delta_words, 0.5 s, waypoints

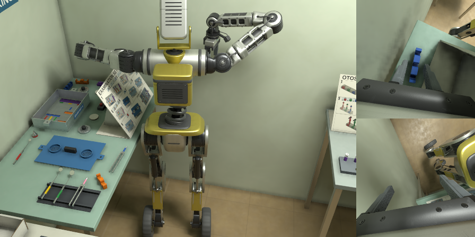R 164 972 1791, 0 100 0, -39 0 -92, 110. L -257 1249 1978, 50 87 -1, -3 0 -100, 38. Base. Camera 2105, -1 61 79, 100 1 0

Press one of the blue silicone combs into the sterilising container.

R right 0 L right 6 down 9 near 1 tipaway 0 close 38 B500500500
